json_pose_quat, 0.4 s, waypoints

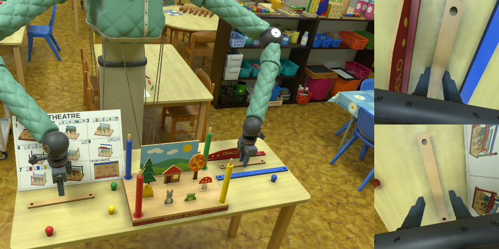R 755 -410 71, 0 0 -100, -100 1 0, 50. L 711 423 15, 0 1 -100, 100 -4 0, 25. Camera 1790 -391 1006, -77 35 -53, 35 93 11
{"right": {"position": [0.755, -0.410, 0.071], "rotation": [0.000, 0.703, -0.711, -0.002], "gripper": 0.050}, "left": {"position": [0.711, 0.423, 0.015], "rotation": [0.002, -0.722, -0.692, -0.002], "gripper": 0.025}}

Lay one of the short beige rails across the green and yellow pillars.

{"right": {"position": [0.754, -0.410, 0.071]}, "left": {"position": [0.736, 0.378, 0.153], "rotation": [0.002, -0.605, -0.796, -0.001], "gripper": 0.000}}
